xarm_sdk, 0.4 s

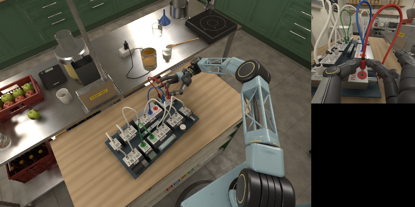R 758 -73 107, -24 96 -15, 97 25 2, 8, tips 0 -17 174, 30 94 176, 0 15 177, -30 94 176. Base. Camera 121 306 1087, 51 -22 -83, -48 -87 -7
arm.set_servo_cartesian([758.4, -72.6, 107.2, 172.5, -81.0, 111.6])
arm.set_gripper_position(47)
arm.move_thumb(0.0, -17.0, 174.3)
arm.move_index(30.3, 94.1, 176.0)
arm.move_middle(0.0, 14.8, 176.7)
arm.move_ring(-30.3, 94.4, 176.3)
base.move(0.0, 0.0, 0.0)

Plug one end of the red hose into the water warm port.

arm.set_servo_cartesian([758.6, -72.7, 107.4, 172.2, -81.0, 112.0])
arm.set_gripper_position(0)
arm.move_thumb(0.0, 12.1, 159.2)
arm.move_index(30.3, 94.2, 175.9)
arm.move_middle(0.0, -29.2, 148.7)
arm.move_ring(-30.3, 94.1, 176.5)
